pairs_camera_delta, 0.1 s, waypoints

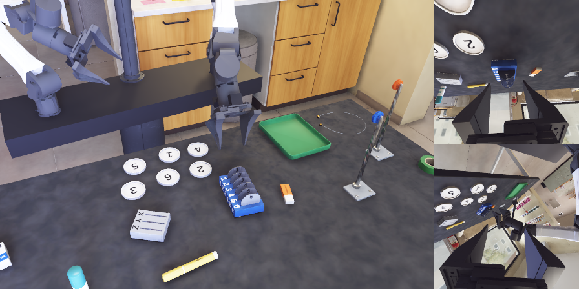R -286 -203 964, 89 42 15, 39 -90 18, 75. L 37 -4 930, 17 98 -3, 94 -16 29, 66. Camera 661, 3 -79 -61

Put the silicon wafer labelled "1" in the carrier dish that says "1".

R: position x=+0 y=+0 z=+0 | L: position x=+1 y=+5 z=+0 rotation rx=+0.0 ry=-0.3 rz=+0.0
